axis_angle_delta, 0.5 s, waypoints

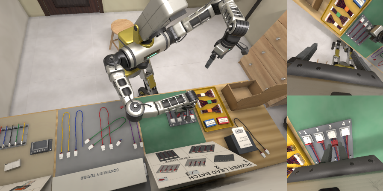R 443 -17 51, 0 0 -100, -41 -91 1, 21. L 367 226 305, 0 0 -100, 0 -100 0, 110. Base. Camera 544 -455 914, -33 34 -88, 61 79 8

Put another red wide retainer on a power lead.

right position: 0.2 0.4 -1.5; rotation: 0.56 -0.01 -0.83 1.0; gripper: 0.0
left position: 0.0 0.0 0.0
base: 0.0 0.0 0.0
